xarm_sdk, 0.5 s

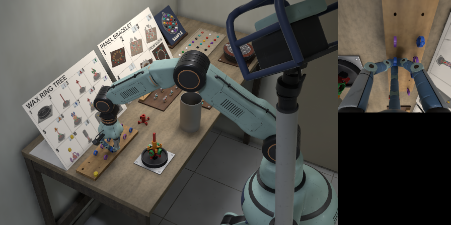R 570 69 37, 0 -5 -100, 81 -58 3, 2, tips 0 -9 146, 8 4 147, -9 5 147. Base. Camera -63 1022 1186, 29 -70 -65, -92 -39 1
arm.set_servo_cartesian([570.1, 68.9, 36.5, 178.4, 2.1, 54.2])
arm.set_gripper_position(13)
arm.move_thumb(0.0, -8.8, 146.4)
arm.move_index(7.6, 4.0, 146.9)
arm.move_middle(-8.8, 4.6, 146.6)
base.move(0.0, 0.0, 0.0)

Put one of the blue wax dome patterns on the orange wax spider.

arm.set_servo_cartesian([569.7, 68.8, 53.9, 178.4, 2.1, 54.1])
arm.set_gripper_position(0)
arm.move_thumb(0.0, -8.1, 146.1)
arm.move_index(6.3, 3.1, 146.1)
arm.move_middle(-7.1, 4.2, 146.6)
